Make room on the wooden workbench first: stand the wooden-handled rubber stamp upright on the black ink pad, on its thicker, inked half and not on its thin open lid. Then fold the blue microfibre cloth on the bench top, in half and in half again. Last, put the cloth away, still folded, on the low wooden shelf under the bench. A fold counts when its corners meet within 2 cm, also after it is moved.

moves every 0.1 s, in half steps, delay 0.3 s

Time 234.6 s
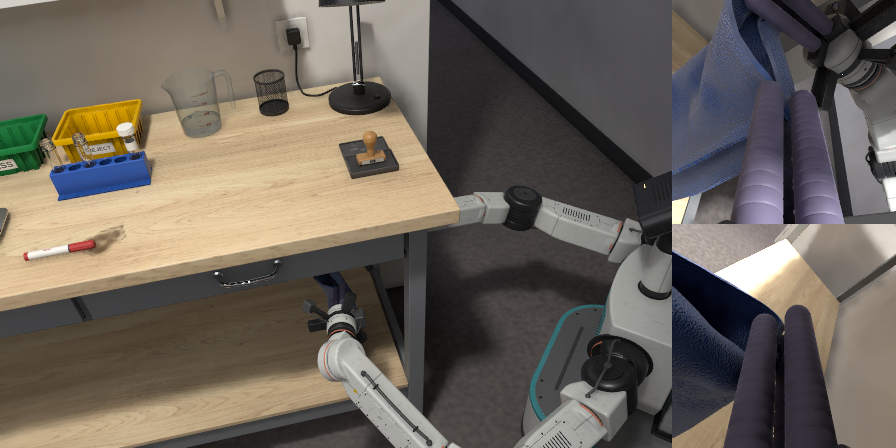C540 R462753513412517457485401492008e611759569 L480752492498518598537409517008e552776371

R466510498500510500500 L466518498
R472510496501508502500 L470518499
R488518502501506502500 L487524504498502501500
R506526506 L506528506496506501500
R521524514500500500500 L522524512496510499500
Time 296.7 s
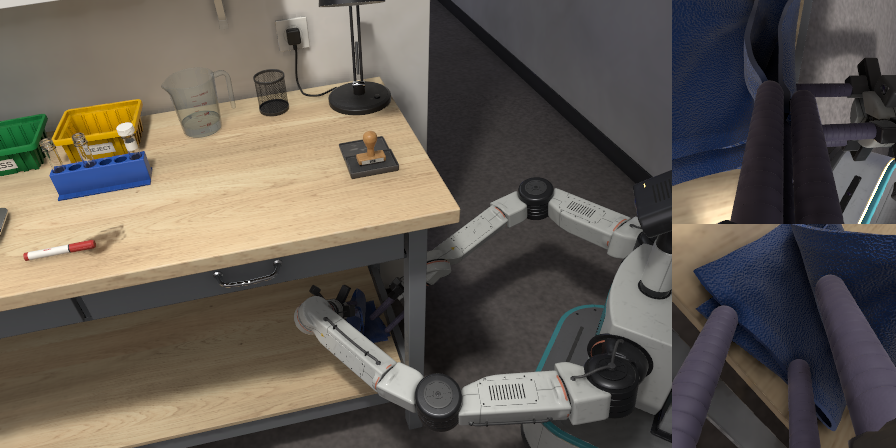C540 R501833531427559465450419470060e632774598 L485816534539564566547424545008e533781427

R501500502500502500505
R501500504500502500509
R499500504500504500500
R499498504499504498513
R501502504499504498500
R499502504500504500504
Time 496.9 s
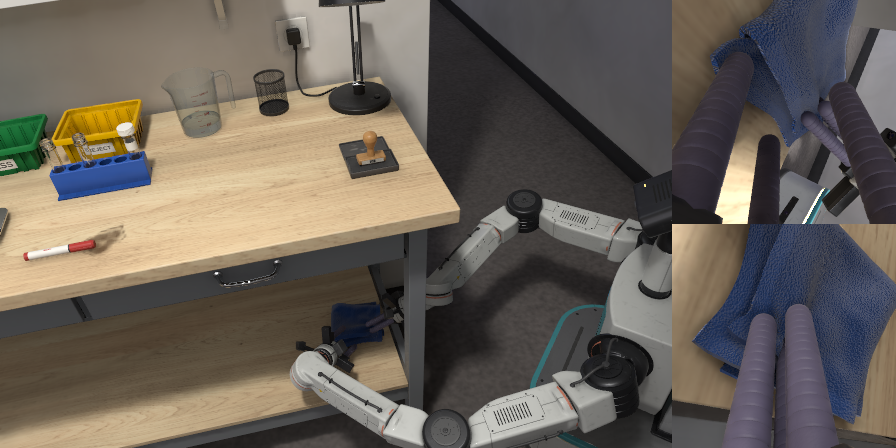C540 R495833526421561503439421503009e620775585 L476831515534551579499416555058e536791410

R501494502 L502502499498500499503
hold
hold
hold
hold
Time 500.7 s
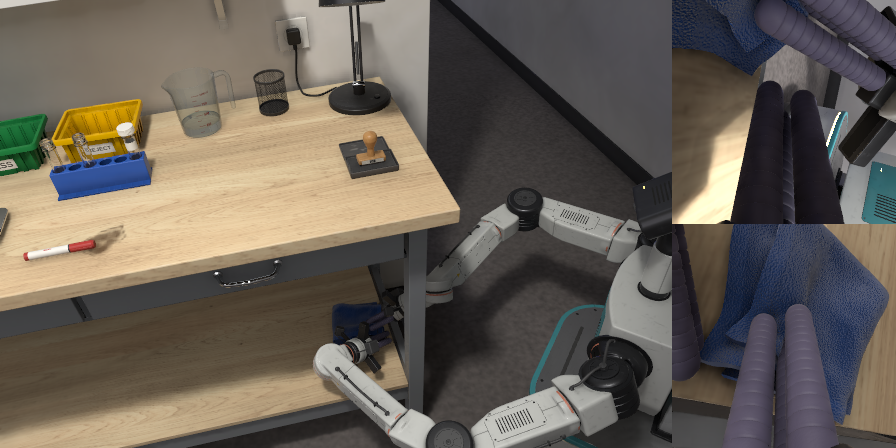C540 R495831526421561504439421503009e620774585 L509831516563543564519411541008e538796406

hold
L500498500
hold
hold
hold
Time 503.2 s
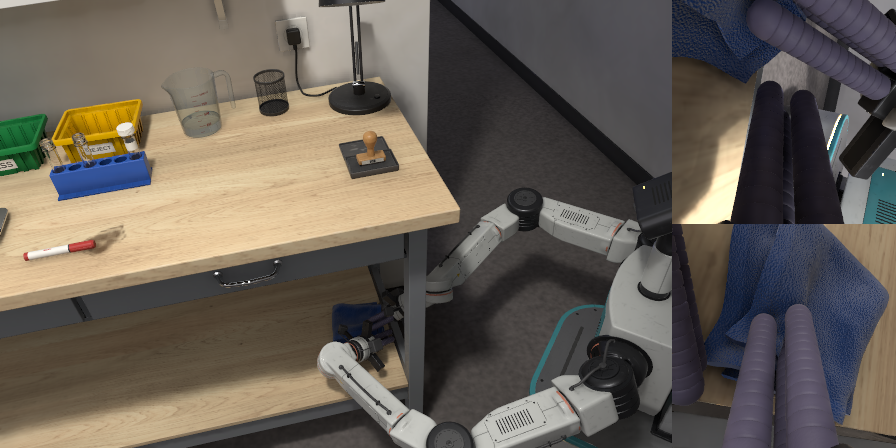C540 R495831526421561503439421503009e620774585 L511832517562544565519411542008e538796404

R500508500 L477502494502470512500e520498448
R500508500 L475502495502468512500
R501508502 L477504494501470510500
R502504501 L480504496500476508500
L485506500500482506500
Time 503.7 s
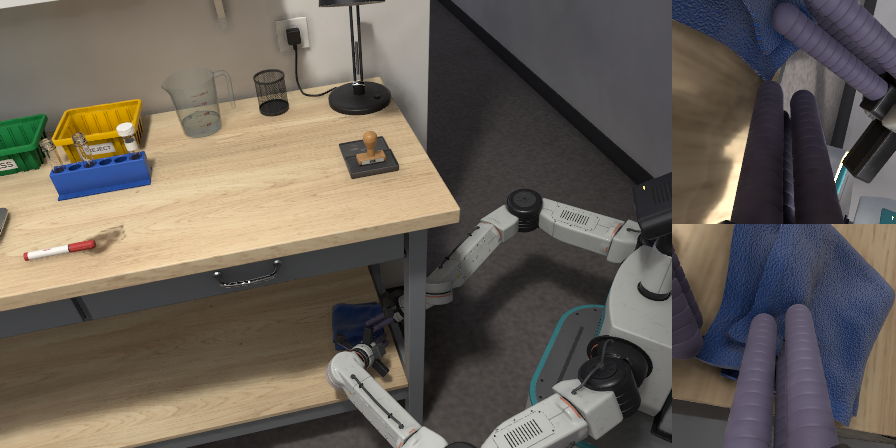C540 R495832526421561504439421503009e620775585 L505833514542548577516412545008e543795391

L492508507499490504500
L498510513
L500510515500498500500
L499508511
hold
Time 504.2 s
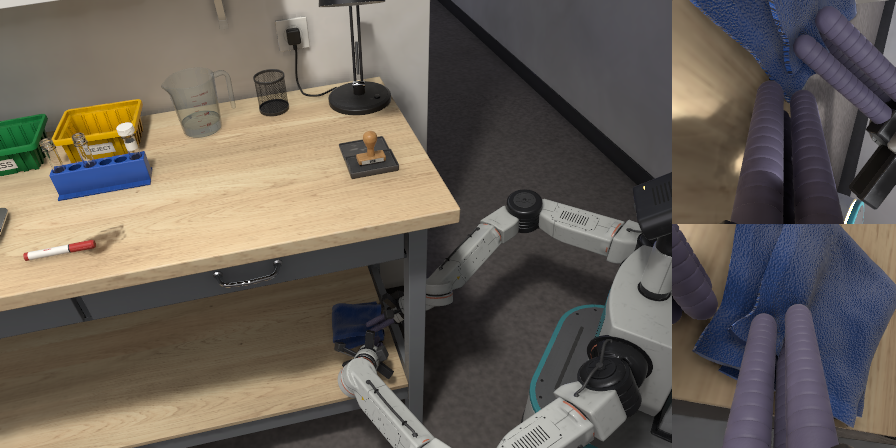C540 R495834526421561504439421503009e620775585 L501835514523550584513413548008e546793384

hold
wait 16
L501498504
L500498506
L499498509
R500498500500500500510
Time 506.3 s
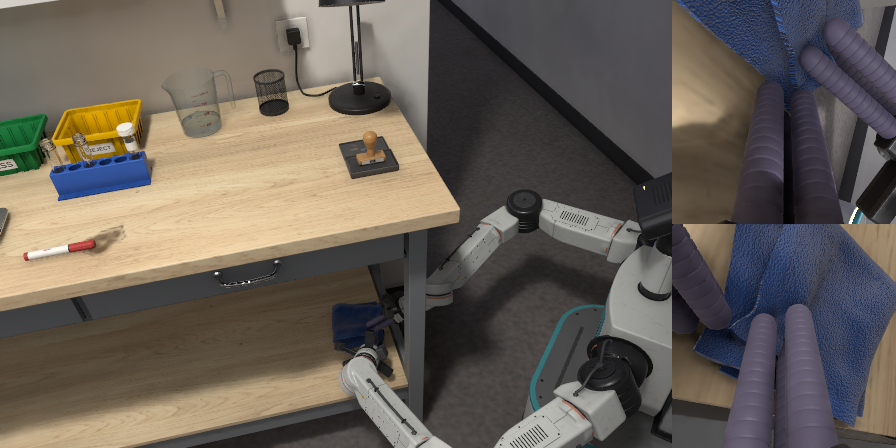C540 R495834526421561504439421503009e620775585 L500837517522550584513413548008e545794385

R501498502500500500503 L502498506
R499496504498500499511
R498496507485502500500
R499496509473502502519
R499494509470500503500
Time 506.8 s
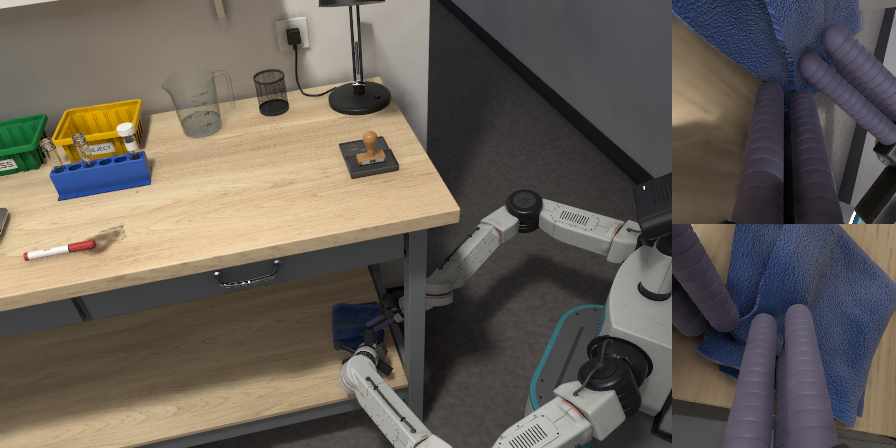C540 R495834527421561503439421503009e620775585 L500837518522550584513413548008e545795386

R499496509471500501504e526540523
R498496507471500501500
R500498506471500501503
R499498504475500501500
R501500504482500501500
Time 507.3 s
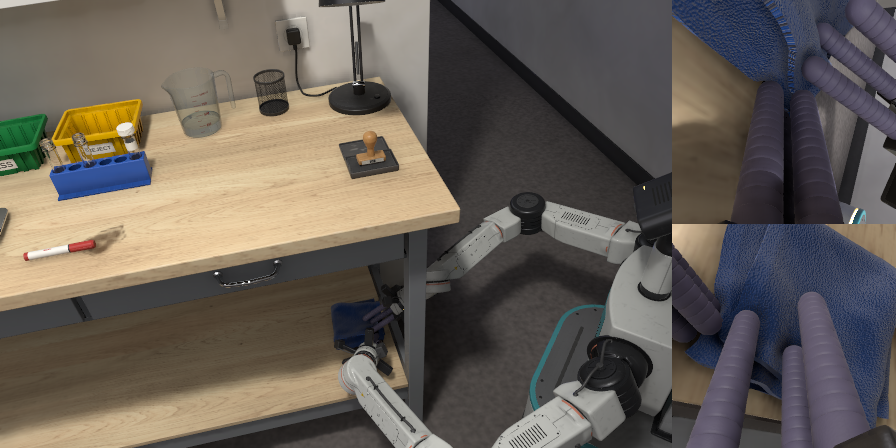C540 R494832529421560490439424522032e625782590 L500837518522550584513413548008e545795387

R501500502488500502500
hold
hold
hold
R504496501
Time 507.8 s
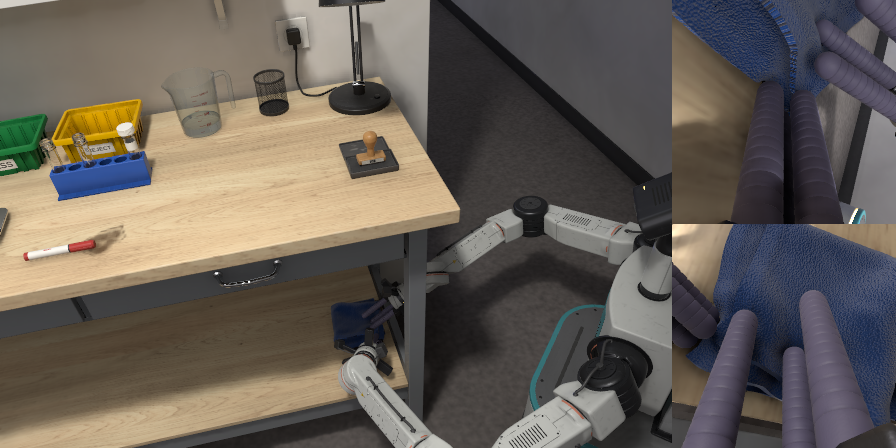C540 R494831530420556480440428534034e629788593 L500837518522550584513413548008e545795387

R507488504
R510482505
R514478506
R523476508
R532478509500498500503
R536482510502498501500
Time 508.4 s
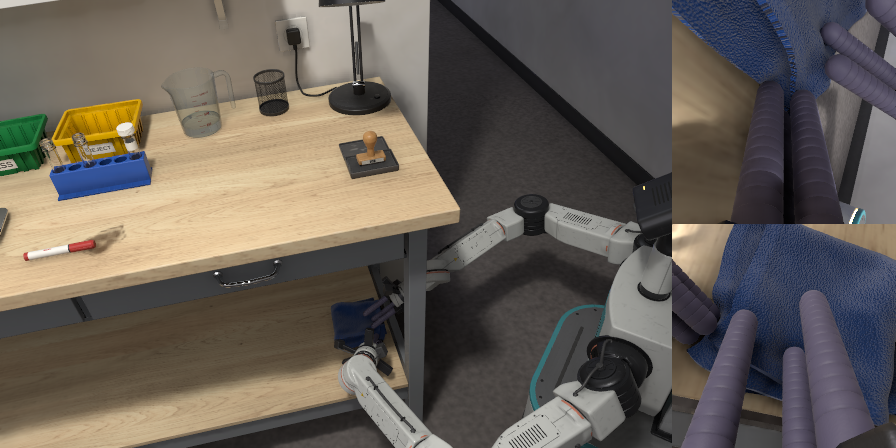C540 R495830530420556479440428535035e630787594 L500837518522550584513413548008e545795386

R538484509505498503515
R530486503510494505500
R518486497517488509516
R512486492522484512500
R512486492525484513517e506494505
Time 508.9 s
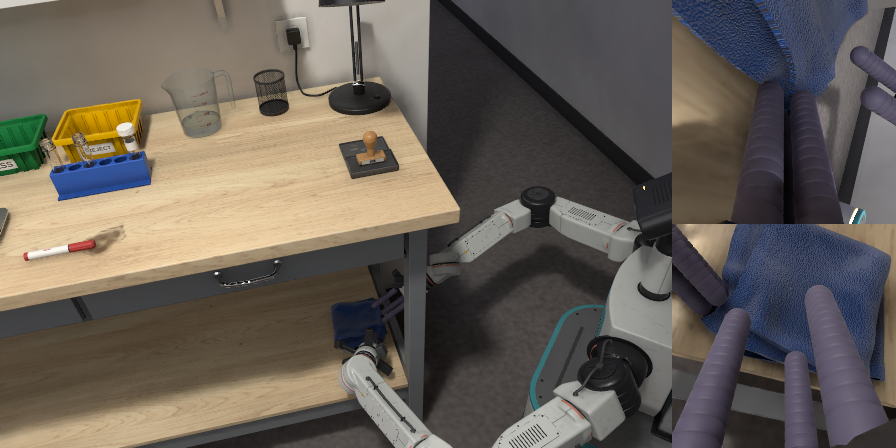C540 R504825533420556480441426533050e636784600 L500837518522550584513413548008e545795386

R514488492525484513500
R514486492525484513514
R512486492523484514500
R511490495518486511504
R507492496512490507500
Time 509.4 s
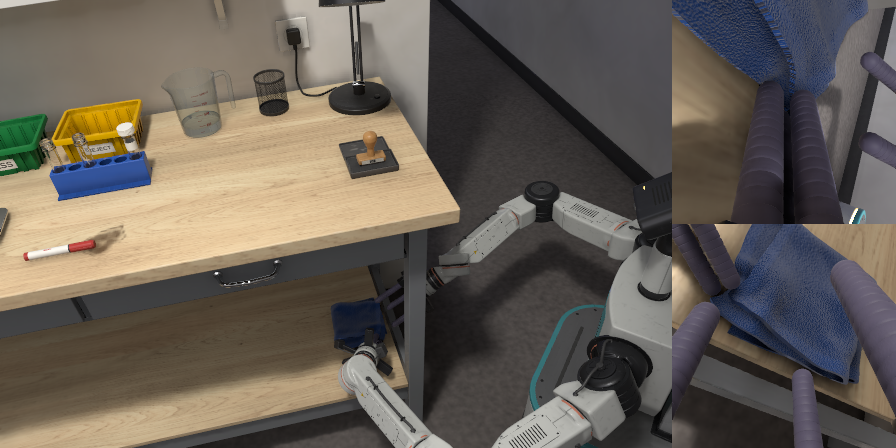C540 R508822531417551480446416508082e639781603 L500837518522550584513413548008e545795386

R505492496507494504500
R504496499505498503500
hold
hold
R491504505500500500483
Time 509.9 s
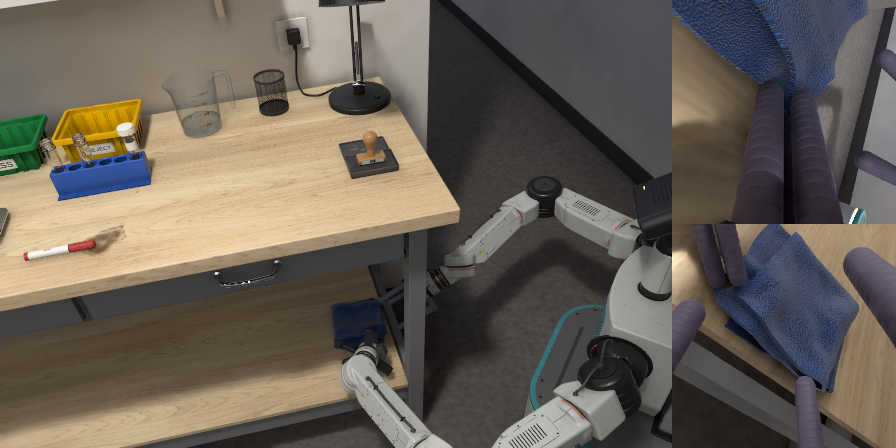C540 R510819529415547478454412489100e641778604 L500837518522550584513413548008e545795386

R481510512500500500460
R474516518501500498460
R469520522501500498460
R466520525502500499468e484508488
R465524523502500499464e481512485
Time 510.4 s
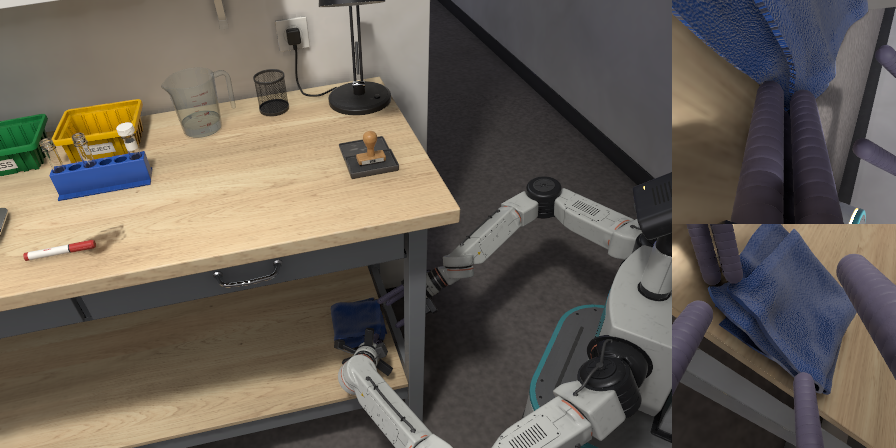C540 R508821531414547479454412488079e640778604 L500837518522550584513413548008e545795386

R468522520501500498500e483508486
R472520519502500499489
R483522513502500499500
R492520509
R499518502
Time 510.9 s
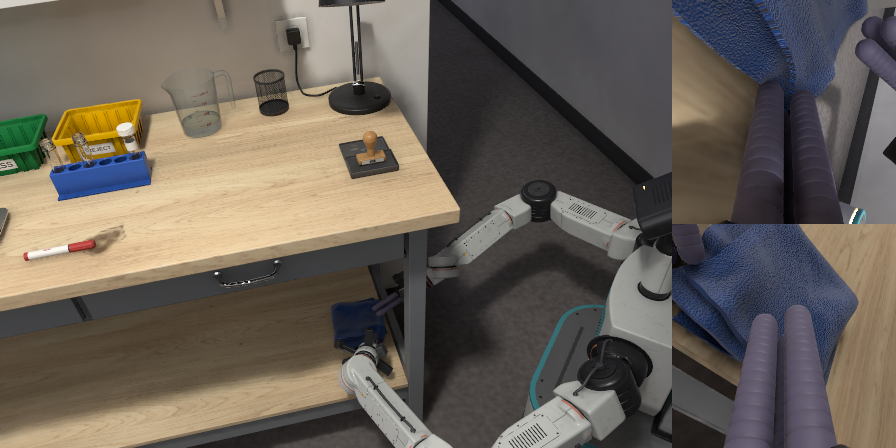C540 R499827537416549479452413487008e636779600 L500837518522550584513413548008e545795386

R500518500
R502514499
R502512499
L500496494
L500492485
